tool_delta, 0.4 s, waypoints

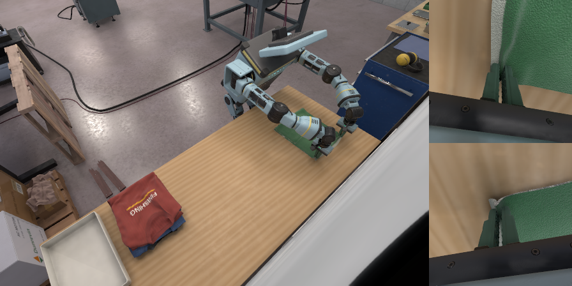R 620 1179 774, 3 100 -2, -63 3 78, 6. L 830 1181 944, 3 100 -1, -63 3 77, 6. Base. Camera 1207, -2 80 60, 100 3 0

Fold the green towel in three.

R501521466512500500495 L500522468512500499495 B500500500
